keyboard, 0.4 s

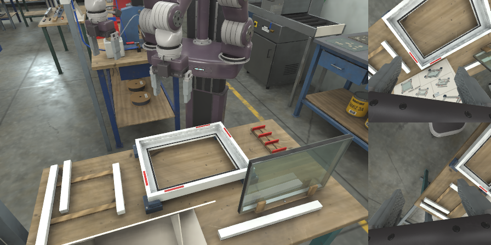R -305 329 866, 0 100 0, 91 0 -42, 94. L -43 364 616, 0 100 0, 91 0 -42, 94. Base. Camera 741, -1 61 79, 100 1 0

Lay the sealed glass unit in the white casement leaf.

L> d8 f1 s2 e1
